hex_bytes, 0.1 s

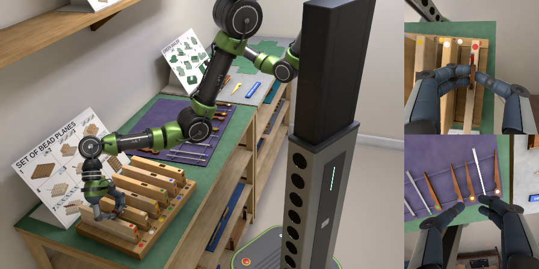R 17 799 1616, -11 99 6, 48 0 87, 24, tips 0 -21 145, 12 20 146, -12 20 146. L -341 838 815, 41 90 -13, -46 8 -88, 2, tips 0 11 130, 12 -8 129, -12 -8 130. Base. Camera 972, -4 55 83, 100 8 0

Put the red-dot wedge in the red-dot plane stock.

800800800800800800CF48008008008008008008008008007F5802804800800800FFF800800800800800800800800800800800800
